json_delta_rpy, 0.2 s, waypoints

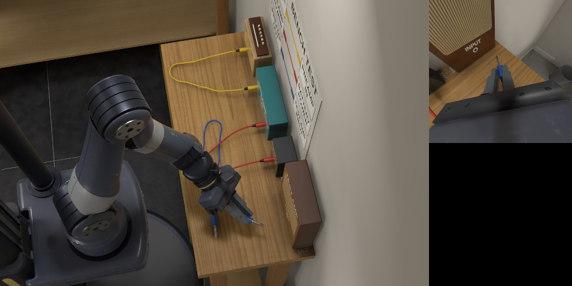R 414 -61 70, 50 -61 -62, -58 -77 28, 12. Camera 276 -509 1538, 7 40 -91, 98 -21 -2

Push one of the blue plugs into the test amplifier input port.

{"arm": {"position": {"x": 4.1, "y": -1.4, "z": -0.1}, "rotation": {"roll": -1.8, "pitch": 1.2, "yaw": 9.0}, "grip": 0.00}}
